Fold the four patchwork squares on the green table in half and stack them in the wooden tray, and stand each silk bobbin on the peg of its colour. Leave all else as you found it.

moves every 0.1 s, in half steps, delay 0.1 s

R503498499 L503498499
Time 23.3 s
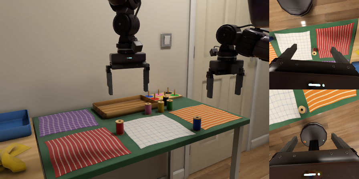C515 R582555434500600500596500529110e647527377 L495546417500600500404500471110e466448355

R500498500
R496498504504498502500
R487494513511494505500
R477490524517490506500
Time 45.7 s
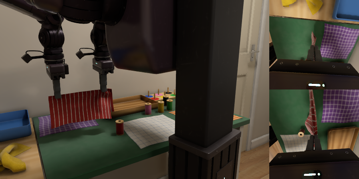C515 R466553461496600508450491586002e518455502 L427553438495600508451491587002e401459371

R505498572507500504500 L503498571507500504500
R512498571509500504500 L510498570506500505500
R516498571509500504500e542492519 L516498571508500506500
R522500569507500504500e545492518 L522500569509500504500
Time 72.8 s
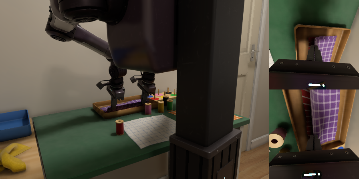C515 R510589526483594530454466582002e584480513 L470589504482594529453466581002e439489433

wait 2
R499498497500500500540 L500498496500500500540
R499498497500500500540 L499498497500500500540
R501498498500500500540 L499498497500500500540
R501498498501500498540 L499498497500500500540
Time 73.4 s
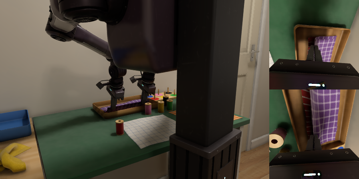C515 R510589526483594529453466582013e584480513 L470589504482594529453466581005e439489433

R499498497500500500530 L499498497500500500538
L499498497
hold
hold
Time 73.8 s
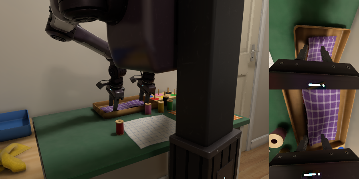C515 R510589526483594529453466582043e584480513 L470589504482594529453466582043e439489433

hold
hold
R502490496 L503492495
R504478493 L505478489503500499500
R504462488502498501500 L507464486
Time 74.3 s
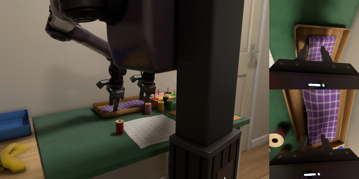C515 R510587526483594529453466582043e585480513 L471587503483594530453465581043e438488433

R507450486 L508452484
R509448482499500497500 L510448480498500499500
R511452479496498496500 L511450474495498497500e492472498
R512460477494496495500 L513460473492496494500e494474499
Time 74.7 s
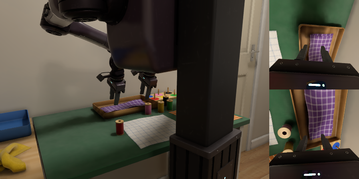C515 R512577522484595528452467581043e590477511 L473576499483594528452467581043e435482432

R511474479492496494500 L512474475492496494500e502490501
R507486486493498496500 L510486480495498497500
L505494489496498498500
hold
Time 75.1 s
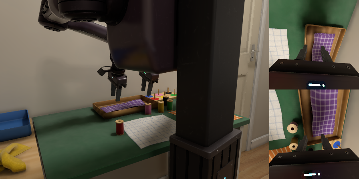C515 R513573520486596524450472582043e591476510 L475573496486596524450472582043e434480432

R499498497 L499500497500500500500
hold
R499492497e494488504 L499494497e504496502
R501480498e495474502 L501480498e504482502
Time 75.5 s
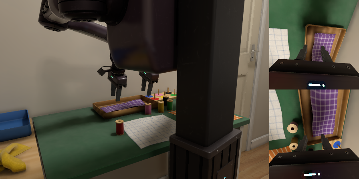C515 R513572520486596524450472582043e591475510 L475572496486596524449472582043e434480432

R501464498e497466501 L501464498e502466501
R500454496e500462500 L500454496e502460501
R500448496e500456500 L500448496e500456500
R500452496e497456501 L499452497e502456501
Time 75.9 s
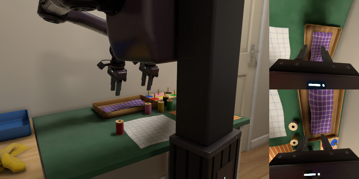C515 R513563520486596524450472582043e591467510 L475563496486596524450472582043e434471432

R499460497e494458504 L499462497e504460502
R501478498e493468505 L499478497e504474502
Re496488503
hold
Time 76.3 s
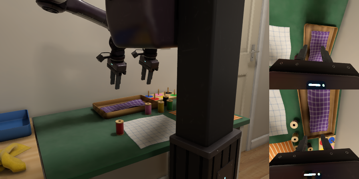C515 R513558520486596524450472582043e591460510 L475558496486596524449472582043e434465432

hold
hold
R499496497
B499497498
B498490493
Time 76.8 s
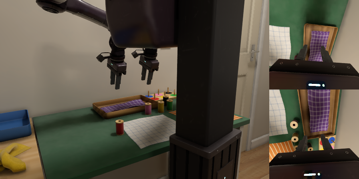C515 R513558520486596524450472582043e591460510 L475558496486596524450472582043e435465432

B497480485
B495469477
B493460471
B491455467
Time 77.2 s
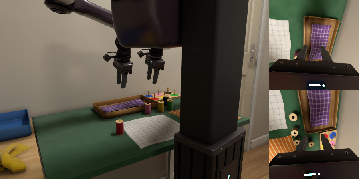C515 R528558525487596525454472584043e610460512 L488558503487596525454472584043e448465445

B490451463
B490449462
B491451464
B491454466
